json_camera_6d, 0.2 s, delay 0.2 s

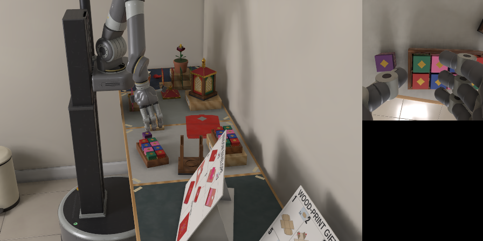R -132 10 2111, 18 88 43, 33 36 -87, 43, tips 0 -34 176, 30 31 178, 0 33 178, -30 30 178. Base. Camera 1087, 0 -89 -45
{"arm": {"position": [-0.132, 0.010, 2.111], "rotation": [0.928, -0.297, 0.226, 0.328, 0.362, -0.873], "gripper": 0.043, "thumb": [0.000, -0.034, 0.176], "index": [0.030, 0.031, 0.178], "middle": [0.000, 0.033, 0.178], "ring": [-0.030, 0.030, 0.178]}, "base": [0.000, 0.000, 0.000]}

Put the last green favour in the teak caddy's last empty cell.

{"arm": {"position": [-0.133, -0.048, 2.081], "rotation": [0.928, -0.295, 0.227, 0.329, 0.365, -0.871], "gripper": 0.044, "thumb": [0.000, -0.034, 0.176], "index": [0.030, 0.032, 0.178], "middle": [0.000, 0.033, 0.179], "ring": [-0.030, 0.033, 0.178]}, "base": [0.000, 0.000, 0.000]}
